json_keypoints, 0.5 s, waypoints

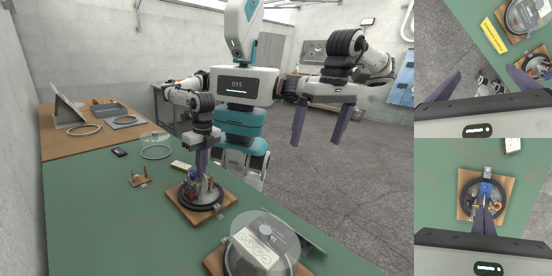R 539 19 964, 1 0 -100, -91 42 0, 1. L 445 347 1134, 0 0 -100, 60 -80 0, 128. Base. Camera 1051 275 1363, -83 -39 -41, -44 90 3
{"right": {"points": [538.7, 18.5, 1084.2, 548.8, 14.4, 964.2, 530.0, 23.1, 964.1]}, "left": {"points": [444.8, 347.1, 1254.3, 489.1, 287.7, 1134.4, 400.7, 406.4, 1134.2]}, "base": [0.0, 0.0, 0.000]}

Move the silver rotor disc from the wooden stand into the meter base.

{"right": {"points": [538.7, 18.2, 1082.6, 555.4, 10.9, 962.7, 523.1, 25.9, 962.6]}}
